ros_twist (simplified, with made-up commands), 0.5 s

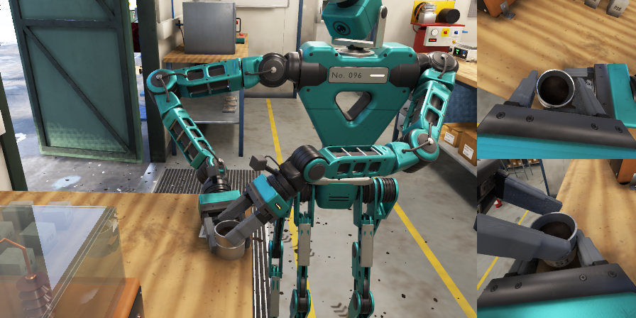R 458 -326 22, 90 25 -36, 27 -96 0, 61. L 460 -327 62, 21 -77 -61, -96 -27 0, 63. Camera 1135 -299 509, -92 -1 -40, -2 100 1

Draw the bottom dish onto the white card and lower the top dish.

right_twist: {linear: {x: 0.000, y: 0.000, z: 0.000}, angular: {x: 0.00, y: 0.00, z: 0.00}}
right_gripper: {position: 0.054}
left_twist: {linear: {x: -0.001, y: 0.001, z: 0.006}, angular: {x: 0.00, y: 0.00, z: 0.00}}
left_gripper: {position: 0.053}
